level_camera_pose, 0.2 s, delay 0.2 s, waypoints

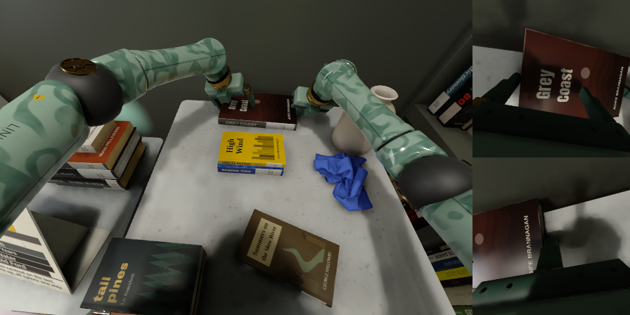R 213 423 532, -11 86 49, 99 15 -4, 0. L -2 408 555, 33 90 30, 94 -27 -21, 110. Base. Head 9 52. Camera 1190, 0 78 62, 100 0 0
R553606383489586549599515496000 L500602389533590530594473479110 B500500500 E500500

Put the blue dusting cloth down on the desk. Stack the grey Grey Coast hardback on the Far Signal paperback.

R549606384489587548599515496000 L504602388534589530593472478110 E497500
